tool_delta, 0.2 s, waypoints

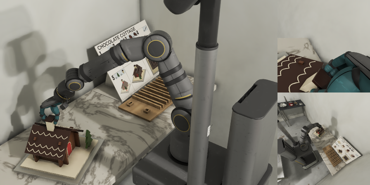R -352 772 1039, -5 100 -3, -96 -4 26, 22, tips 14 23 104, 18 57 106, 4 57 105. Base. Camera 946, -2 53 85, 100 3 0

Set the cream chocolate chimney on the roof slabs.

R500500500500500500485t499500500i500500499m500500501 B500500500
